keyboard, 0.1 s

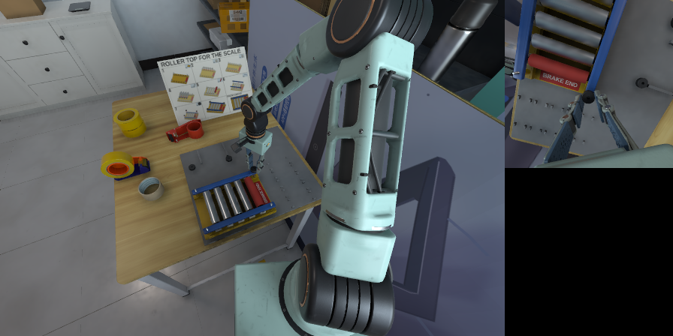R 9 649 489, -1 100 0, -83 -1 55, 27. Camera 735, 0 80 60, 100 0 0

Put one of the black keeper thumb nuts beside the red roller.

> d1 e13 x4
